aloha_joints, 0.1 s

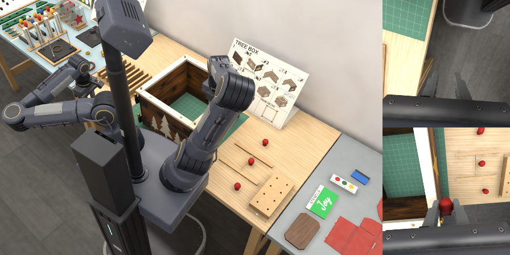R joints -23 9 3 118 -21 63 45, 332 -124 295, 1 0 -100, -12 -99 0, 27. L joints 130 77 118 136 -81 103 -78, 152 426 163, 0 0 -100, -100 -8 0, 30. Torso joints 585. Base. Camera -523 -569 1313, 54 35 -77, 56 -83 1
[2.260, 1.352, 2.056, 2.365, -1.417, 1.795, -1.357, 0.27, -0.410, 0.160, 0.057, 2.062, -0.366, 1.104, 0.785, 0.24, 0.585, 0.000, 0.000, 0.000]

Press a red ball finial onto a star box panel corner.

[2.260, 1.353, 2.057, 2.365, -1.417, 1.795, -1.357, 0.27, -0.513, 0.129, 0.131, 2.124, -0.326, 1.126, 0.944, 0.00, 0.585, 0.000, 0.000, 0.000]
